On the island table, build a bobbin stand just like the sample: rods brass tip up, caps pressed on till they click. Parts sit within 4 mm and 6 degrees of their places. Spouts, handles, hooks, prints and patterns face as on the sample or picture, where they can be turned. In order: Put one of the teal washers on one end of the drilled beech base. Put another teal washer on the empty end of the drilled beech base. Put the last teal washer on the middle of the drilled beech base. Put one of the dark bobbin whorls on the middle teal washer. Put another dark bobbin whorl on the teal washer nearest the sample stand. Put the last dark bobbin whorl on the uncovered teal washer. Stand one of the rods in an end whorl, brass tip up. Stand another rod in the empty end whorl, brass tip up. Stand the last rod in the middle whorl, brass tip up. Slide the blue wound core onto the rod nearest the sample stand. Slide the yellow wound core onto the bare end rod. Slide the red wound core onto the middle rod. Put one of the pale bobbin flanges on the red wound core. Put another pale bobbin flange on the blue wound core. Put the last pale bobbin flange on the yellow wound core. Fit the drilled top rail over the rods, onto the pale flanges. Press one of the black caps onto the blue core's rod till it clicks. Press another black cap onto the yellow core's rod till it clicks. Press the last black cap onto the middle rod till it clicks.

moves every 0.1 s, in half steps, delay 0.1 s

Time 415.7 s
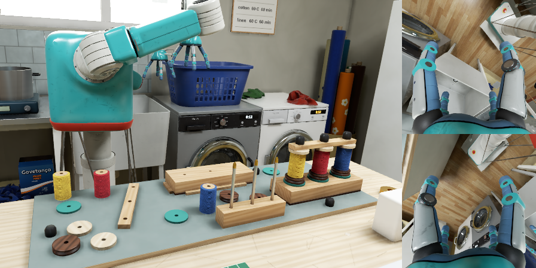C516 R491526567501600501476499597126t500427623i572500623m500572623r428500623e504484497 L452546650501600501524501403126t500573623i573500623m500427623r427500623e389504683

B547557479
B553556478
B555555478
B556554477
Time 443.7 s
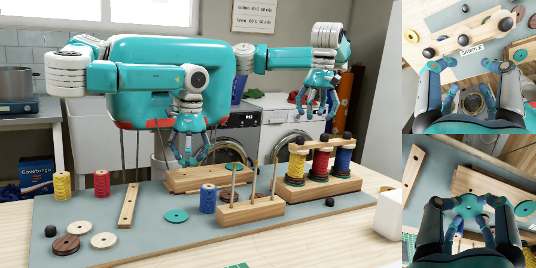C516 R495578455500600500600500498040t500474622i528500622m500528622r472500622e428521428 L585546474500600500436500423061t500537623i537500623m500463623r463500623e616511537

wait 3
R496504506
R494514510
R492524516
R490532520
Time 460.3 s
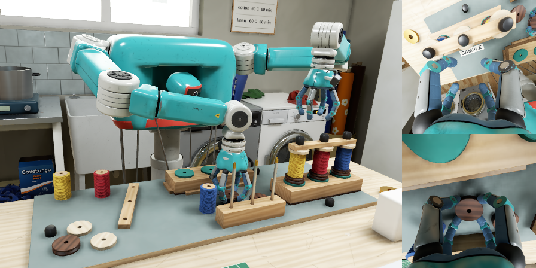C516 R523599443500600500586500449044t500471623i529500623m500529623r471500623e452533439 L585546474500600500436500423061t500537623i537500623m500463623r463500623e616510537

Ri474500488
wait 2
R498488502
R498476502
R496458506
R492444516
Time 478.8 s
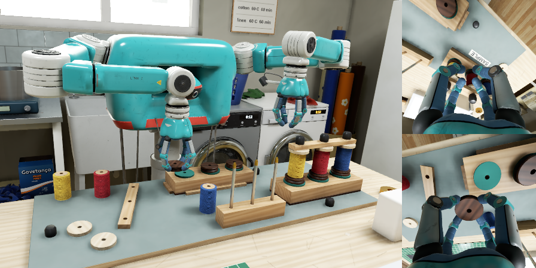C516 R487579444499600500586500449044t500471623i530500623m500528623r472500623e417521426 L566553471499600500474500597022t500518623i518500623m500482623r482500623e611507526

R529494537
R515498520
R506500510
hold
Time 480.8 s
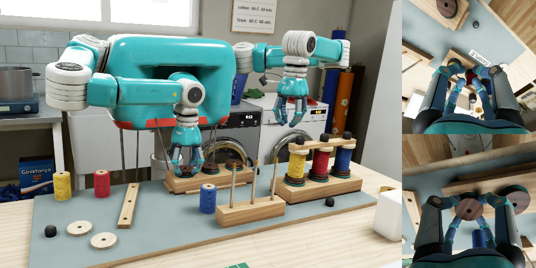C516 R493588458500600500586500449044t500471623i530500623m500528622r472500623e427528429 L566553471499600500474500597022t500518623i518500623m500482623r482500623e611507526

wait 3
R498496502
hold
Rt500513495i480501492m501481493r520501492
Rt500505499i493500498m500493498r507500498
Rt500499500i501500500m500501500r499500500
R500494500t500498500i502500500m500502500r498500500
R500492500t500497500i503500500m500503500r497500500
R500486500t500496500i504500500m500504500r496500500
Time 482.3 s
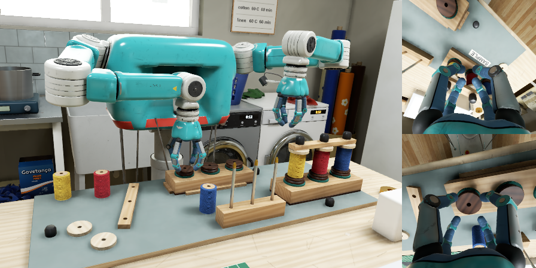C516 R494583457500600500586500449056t500465623i535500623m500534623r465500623e428525428 L566553471499600500474500597022t500518623i518500623m500482623r482500623e611507526

R540444437t500504500i496500500m500496500r505500500
R546446429t500512500i488500500m500488500r512500500
R548450427t500512500i488500500r513500500
R550452427t500512500i488500500m500488500r513500500
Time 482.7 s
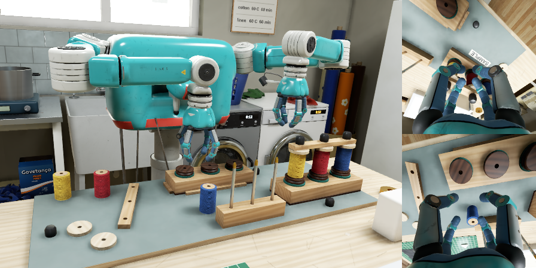C516 R502571443500600500586500449051t500468623i532500623m500532623r468500623e432518428 L566553471499600500474500597022t500518623i518500623m500482623r482500623e611507526

R550452425t500502499i497500499m500497499r504500499
R548452427t500508497i488500495m500489496r512500495
R546454429t500504500i495500500m500495500r504500500
R540462439498500498500t500503501i497500501m500497501
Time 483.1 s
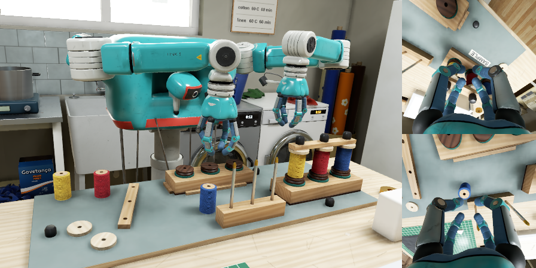C516 R513561426499600500586501449031t500478622i522500622m500522622r479500622e441512432 L566553471500600500474500597022t500518623i518500623m500482623r482500623e611507526

R531472451t500501502i500500502m500499502
R519488468t500505498i492500497m500492497r509500497
R510500482t500501500i499500500m500499500r501500500
Rr499500500
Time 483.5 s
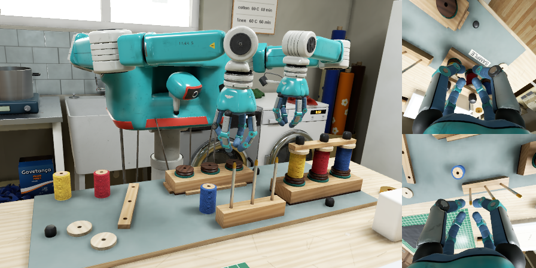C516 R520555415500600500586500449021t500483623i517500623m500517623r483500623e451509436 L566553471499600500474500597022t500518623i518500623m500482623r482500623e611507526

R500498500
hold
hold
hold
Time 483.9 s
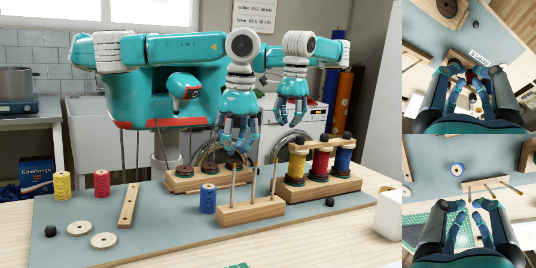C516 R521556414500600499586500449021t500483623i517500623m500517623r482500623e452509437 L566553471499600500474500597022t500518623i518500623m500482623r482500623e611507526

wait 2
R502506500
R502518498
R502538498e502516500
R502556500e500528500
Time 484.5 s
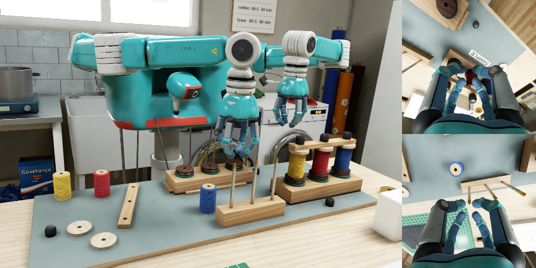C516 R521559414500600499586500449021t500483623i517500623m500517623r482500623e452510437 L566553471499600500474500597022t500518623i518500623m500482623r482500623e611507526

R502566502e504534500
R500570502
R498562500
R498554502
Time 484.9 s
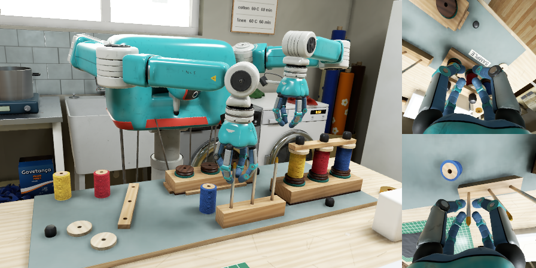C516 R521572413500600499586500449021t500483623i517500623m500517623r482500623e453517437 L566553471499600500474500597022t500518623i518500623m500482623r482500623e611507526

R500542502
R500532502
R500522502
R500512502
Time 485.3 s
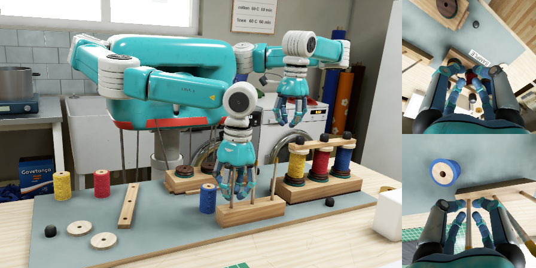C516 R521584413500600499586500449021t500483623i517500623m500517623r482500623e453523438 L566553471499600500474500597022t500518623i518500623m500482623r482500623e611507526

hold
hold
R498504500502500500500
hold
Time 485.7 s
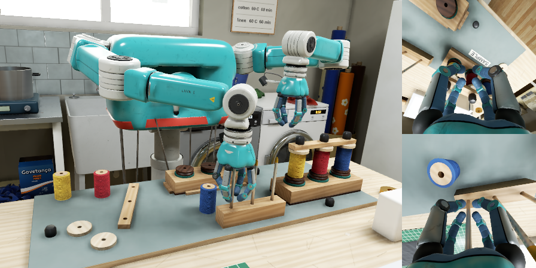C516 R521584413500600499586499449021t500483623i517500623m500517623r482500623e453523438 L566553471499600500474500597022t500518623i518500623m500482623r482500623e611507526

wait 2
Rt500505500i496500500m500496500r505500500
hold
Ri495500500m500496500r505500500
Rt500505500i495500500m500495500r505500500
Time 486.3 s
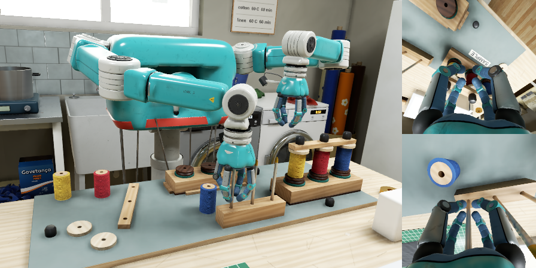C516 R521584413500600500586500449016t500486623i515500623m500515623r485500623e453523438 L566553471499600500474500597022t500518623i518500623m500482623r482500623e611507526

Rt500505500i495500500m500495500r505500500
Ri495500500r505500500
Rt500499500i495500500m500495500r506500500
Rt500499500i495500500m500495500r506500500
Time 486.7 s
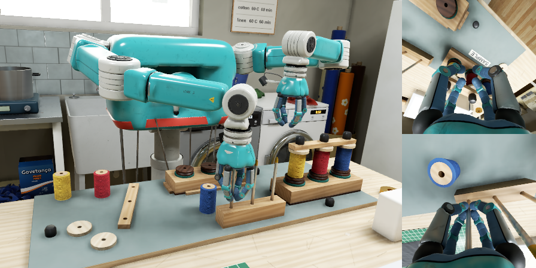C516 R521584413500600500586500449008t500490623i511500623m500511623r489500623e453523438 L566553471499600500474500597022t500518623i518500623m500482623r482500623e611507526

Ri500500499m500495500r501500499
Rt500502499i497500498m500498499r504500498
Rt500508496i488500493m500490494r513500493
Rt500514492i479500488m500482487r521500487
Rt500517489i475500482m500476482r526500481
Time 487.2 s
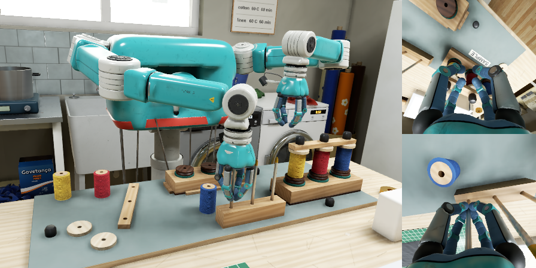C516 R521584413500600500586500449003t500491623i508500623m500507623r492500624e453523438 L566553471499600500474500597022t500518623i518500623m500482623r482500623e611507526

Rt500516490
Ri476500483m500478484
Rr525500482
Rm500479485
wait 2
R498496504
R498484504
R498462502
R498442504
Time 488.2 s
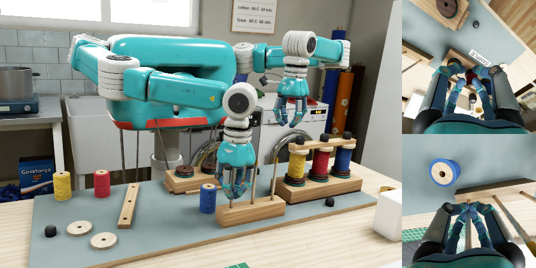C516 R521582413500600500586500449002t500491623i507500623m500506622r493500623e453523438 L566553471499600500474500597022t500518623i518500623m500482623r482500623e611507526

R494428510
R488424520
R469432543e457464477
R452446565e439468470
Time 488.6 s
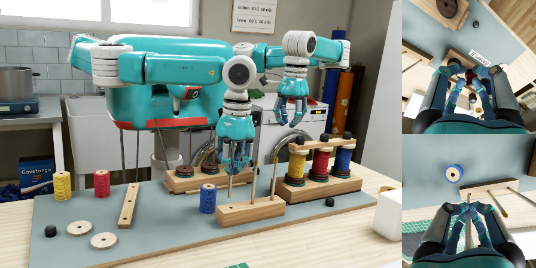C516 R520569415501600500586500449002t500491623i507500623m500506622r493500623e450516436 L566553471499600500474500597022t500518623i518500623m500482623r482500623e611507526

R442460581
R436476588500500502500
R436490590
R438506590
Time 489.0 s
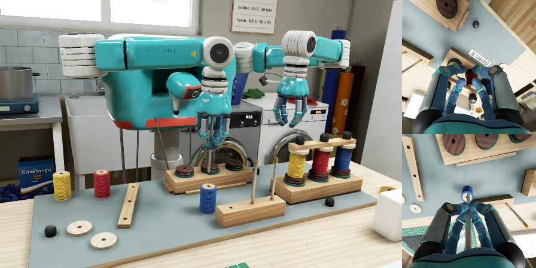C516 R509561432501600500586499449002t500491623i507500623m500506622r493500623e436511430 L566553471499600500474500597022t500518623i518500623m500482623r482500623e611507526

R446516579
R456518563
R471516543
R483512526i475501482m500480486r526501481
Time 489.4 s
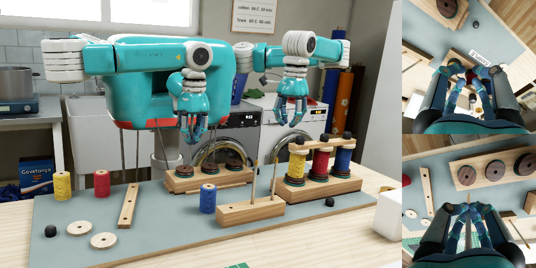C516 R496564450501600500586500449002t500491623i507500623m500506622r493500623e428514428 L566553471499600500474500597022t500518623i518500623m500482623r482500623e611507526

R492506512
hold
R500498502
hold
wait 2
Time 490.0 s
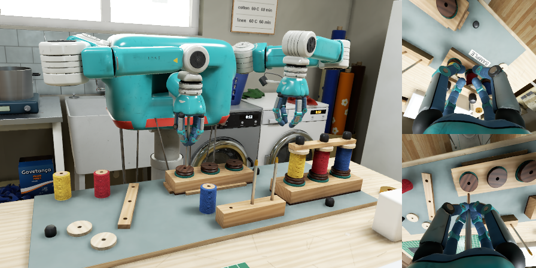C516 R495566452500600500586500449002t500491623i507500623m500506622r493500623e427515427 L566553471499600500474500597022t500518623i518500623m500482623r482500623e611507526

hold
R500498504
R498500508
R498502510
R498502512
R496502512
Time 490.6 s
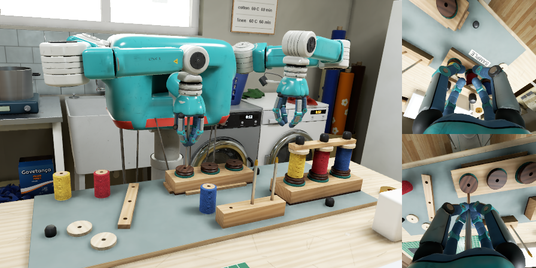C516 R495566453500600500586500449002t500491623i507500623m500506622r493500623e427516427 L566553471499600500474500597022t500518623i518500623m500482623r482500623e611507526

R496502512
R498502512
R498502512
R498502510i475501482m500481487r526501481
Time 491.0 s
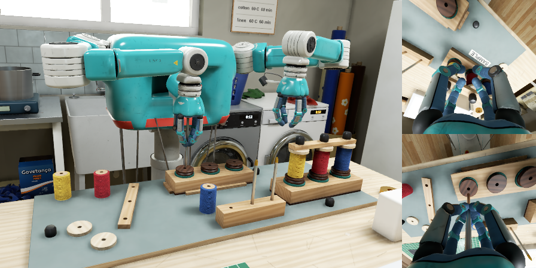C516 R494567456500600500586500449002t500491623i507500623m500506622r493500623e427516428 L566553471499600500474500597022t500518623i518500623m500482623r482500623e611507526

R496502510
R496502512i475501481r526501480
R498502512i475501481r526501480
R500504508i475501481r526501480
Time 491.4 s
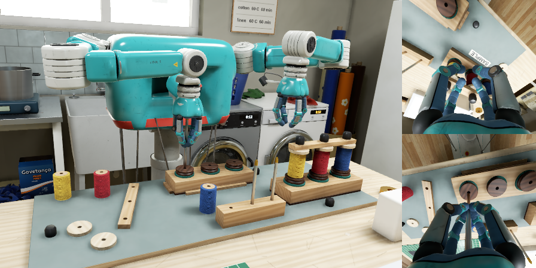C516 R494568457500600501586500449002t500491623i507500623m500506622r493500623e428517428 L566553471499600500474500597022t500518623i518500623m500482623r482500623e611507526

R498508504i475501481r526501480
R498508502i475501481r526501480
R500508502i475501481r526501480
R500508502i475501481r526501480
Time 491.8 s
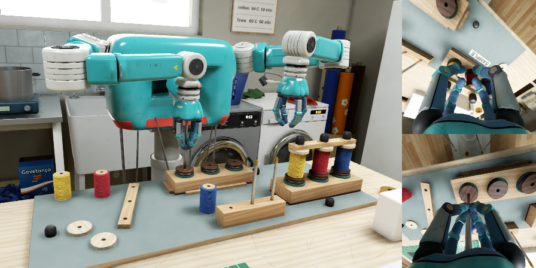C516 R493571458500600500586500449002t500491623i507500623m500506622r493500623e428518428 L566553471499600500474500597022t500518623i518500623m500482623r482500623e611507526

R500508502i475501481r526501480
R498508502i475502481r526502480e500498500
R498508502i475502481r526502480
Ri475502481m499481488r526502481
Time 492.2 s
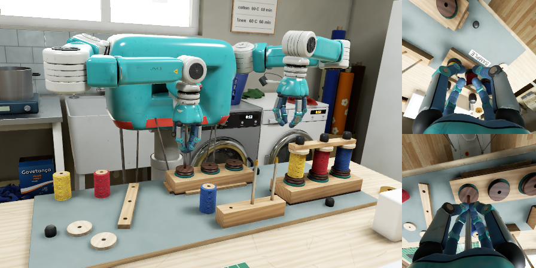C516 R493573458500600501586500449002t500491623i507500623m500506622r493500623e428519428 L566553471499600500474500597022t500518623i518500623m500482623r482500623e611507526

Ri475502481m499481488r526502480
Ri475502481m499481488r526502480
Ri475502481r526502480
Ri475502481m499481487r526502480
Ri475502481m499481487r526502480
Ri474502481m499481487r526502480
Ri474502481r526502480
Ri474502481m499481488r526502480
Ri474502481m499481488r526502480
Ri474502481m499482488r526502480
R500498500i474502480m499481487r526502480
Ri474502480m499482487r526502480
R500504500i474502480m499482487r526502480
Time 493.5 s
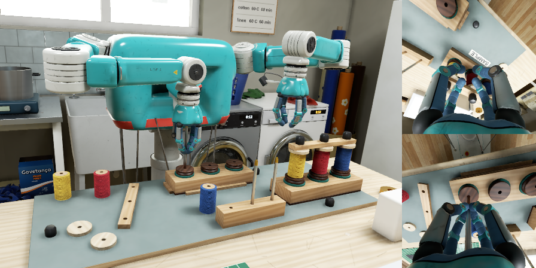C516 R493574458500600501586500449002t500491623i507500623m500506623r493500623e428519428 L566553471499600500474500597022t500518623i518500623m500482623r482500623e611507526

R500508502i474502481m499482488r526502480
R500508502i474502481m499482488r526502480
R500506502i474502480m499482488r526502480
R500510502i474502480m499482488r526502480
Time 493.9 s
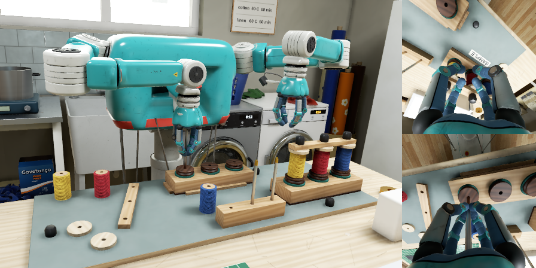C516 R494575458500600500586500449002t500491623i507500623m500506623r493500623e428520428 L566553471499600500474500597022t500518623i518500623m500482623r482500623e611507526

R500512502i474502480m499482488r526502480
R498512502i475502480m499482488r526502480
R498516502i475502481m499482489r526502480
R498518502i475502481m499482489r526502480
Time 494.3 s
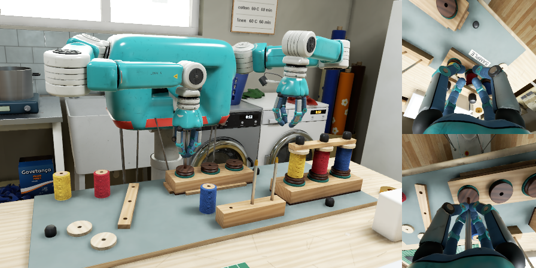C516 R494576458500600500586500449002t500491623i507500623m500506623r493500623e428521428 L566553471499600500474500597022t500518623i518500623m500482623r482500623e611507526

R498520502i475502481m499482489r527502480
R498520502i475502481m499482488r527502480
R498520502i475502481m499482488r527502480
R498520502i475502481m499482488r527502480
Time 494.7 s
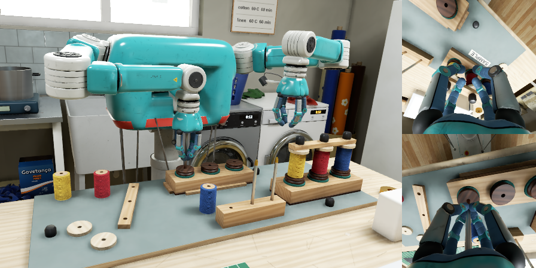C516 R494579458501600500586500449002t500491623i507500623m500506623r493500623e428522428 L566553471499600500474500597022t500518623i518500623m500482623r482500623e611507526

R498520502i475502481m499482488r527502480
R498522500i475502481m499482488r527502480
R498522500i475502481m499482488r527502480
R498520502i475502481m499483489r527503480
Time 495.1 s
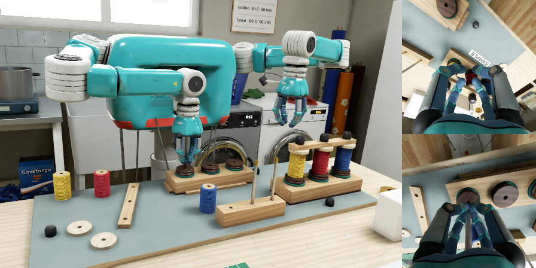C516 R494581458501600500586500449002t500491623i507500623m500506623r493500623e428524428 L566553471499600500474500597022t500518623i518500623m500482623r482500623e611507526

R498520502i475503481m499483489r527503480
R498520500i475503481m499483489r527503480
R498522500i476500483m500478483r525500482
R498528500
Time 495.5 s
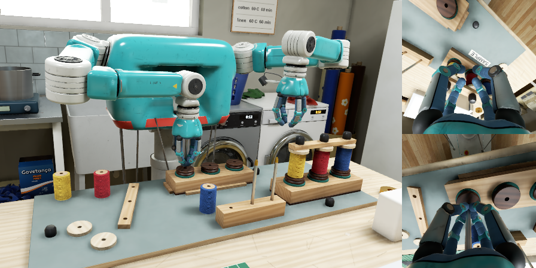C516 R494583458501600500586499449002t500491623i507500623m500506623r493500623e428525428 L566553471500600500474500597022t500518623i518500623m500482623r482500623e611507526

R498532500
R496534502
R498498500
hold
hold
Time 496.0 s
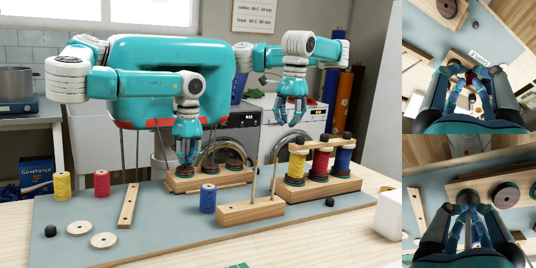C516 R494582458500600500586500449002t500491623i507500623m500506622r493500623e428525428 L566553471500600500474500597022t500518623i518500623m500482623r482500623e611507526

hold
hold
hold
R498500502t500509495i487500492m500488493r513500492
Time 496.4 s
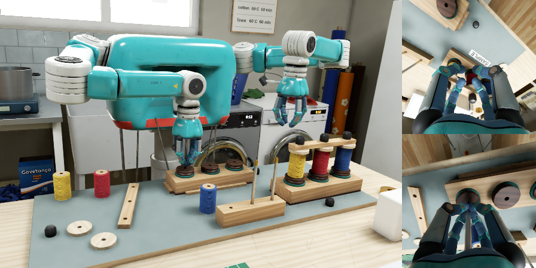C516 R494582458500600500586500449002t500491623i507500623m500506622r493500623e428525428 L566553471499600500474500597022t500518623i518500623m500482623r482500623e611507526

R498498502t500501500i499500500m500499500r501500500
Rt500498500i501500500m500501500r499500500
R498496502t500497500i503500500m500502500r498500500 L498498500
R498486502t500496499i503500499m500503499r497500499 L496498492500498500500
R498472502t500501499i499500499m500499499r501500499 L492496482500494500500
R498448502t500493500i508500500m500508500r492500500 L485494464500486500500
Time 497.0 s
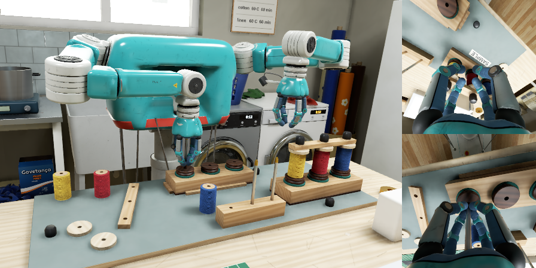C516 R494582458500600500586500449007t500488623i510500624m500509623r490500624e428524428 L566553471499600500474500597022t500518623i518500623m500482623r482500623e611507525

R496426502t500485500i516500500m500517500r484500499 L477492445500480500500
R486418498t500480500i521500500m500522500r479500499 L470490427500476498500
R472422493t500486500i517500500 L466490415500472498500
R448440487r489500500 L462490411498472500500
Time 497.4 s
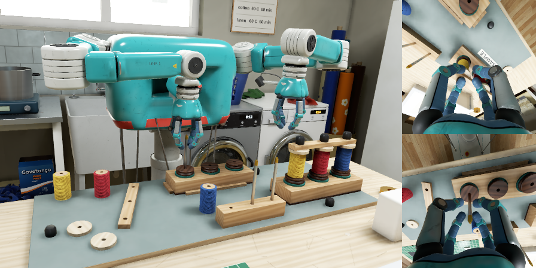C516 R492567458500600500586500449033t500475623i521500623m500521623r479500623e427516427 L561552458500600501460499592022t500518623i518500623m500482623r482500623e605507514

R424460480 L462490409498470500500
R407480476498500502500 L464492411498470498500
R399494471 L466496417498472498500
R397504471500500500500 L474508431498478500500
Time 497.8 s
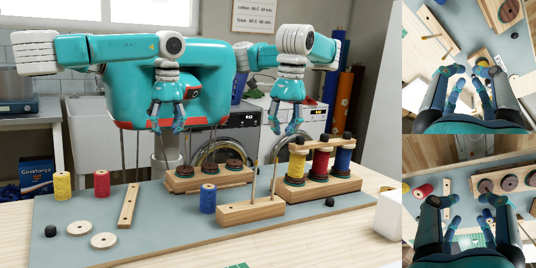C516 R477558453500600500586500449050t500468623i532500623m500531623r468500623e410511426 L554550438500600501441499580022t500518623i518500623m500482623r482500623e591507499

R399512473 L481520452500484500500
R401516473 L489522476500490500500
R401520471 L494516492
R399522473 L500508500498500500500
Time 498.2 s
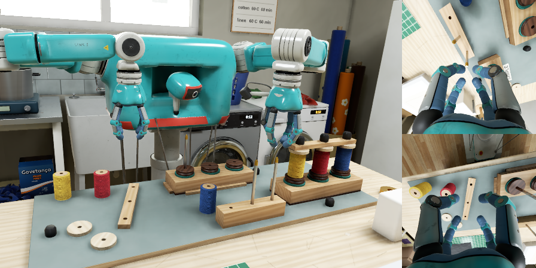C516 R454561447500600500586500449050t500468623i532500623m500532623r468500623e384511432 L549554426500600501430499572022t500518623i518500623m500482623r482500623e580508491

R399524473
R403524474e406468576
R405524474
R419526476
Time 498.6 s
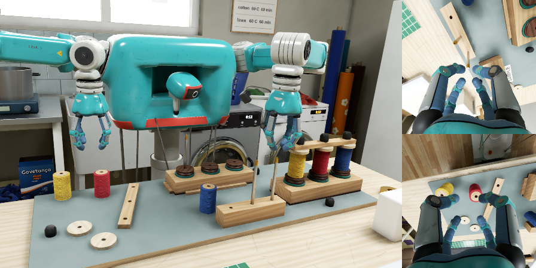C516 R432567440500600500586500449050t500468623i532500623m500532623r468500623e360507447 L549555426500600500430500572022t500518623i518500623m500482623r482500623e580509491

R434528480
R460524489
R482518496500502500500
R494510500
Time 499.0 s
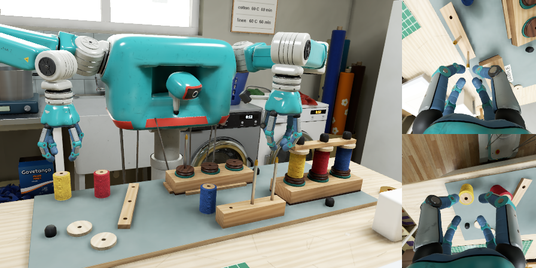C516 R417573436500600499586500449050t500468623i532500623m500532623r468500623e351502458 L549555426500600500430500572022t500518623i518500623m500482623r482500623e580509491

hold
L498498502
hold
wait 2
L500506500
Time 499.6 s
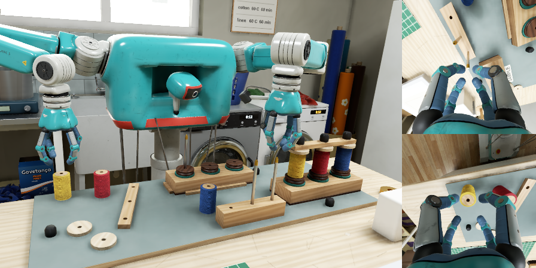C516 R417574436500600500586500448050t500468623i532500623m500532623r468500623e350503459 L549555426500600500430500572022t500518623i518500623m500482623r482500623e580509491

L500518500
L500538500
L500554500
L500566500
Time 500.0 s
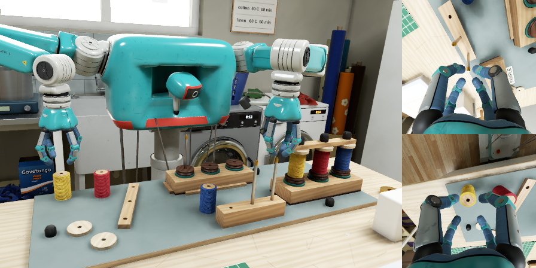C516 R417574436500600500586500448050t500468623i532500623m500532623r468500623e350503459 L549560426500600500430500572022t500518623i518500623m500482623r482500623e580511491

L498568500
L498562502
L498552502
L500542502
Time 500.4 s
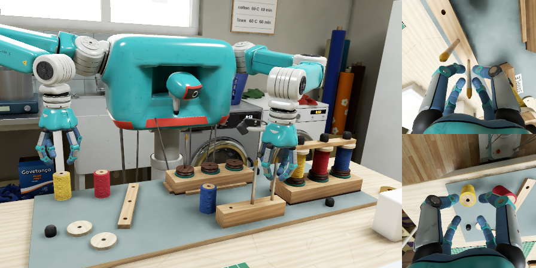C516 R417574436500600500586500448050t500468623i532500623m500532623r468500623e350503459 L549575426500600500430500572022t500518623i518500623m500482623r482500623e580519491

L500532502
L500520502
L500512502
hold
